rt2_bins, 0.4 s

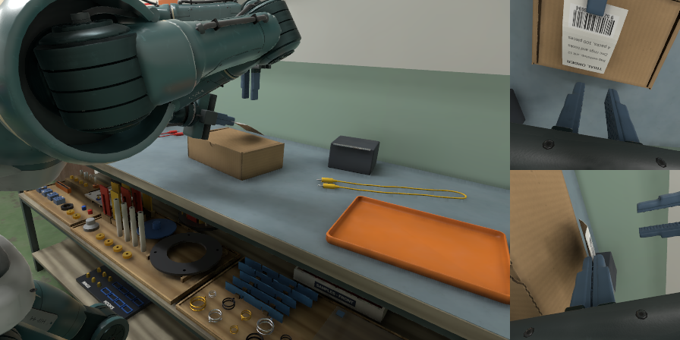R 504 28 132, 96 -10 -25, 25 -3 97, 0. L 597 37 192, 2 0 -100, 10 99 0, 25. Base. Camera -111 -560 307, 73 59 -34, 64 -77 4

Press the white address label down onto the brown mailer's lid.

0 123 128 105 128 128 130 254 119 116 82 130 141 128 196 128 128 128
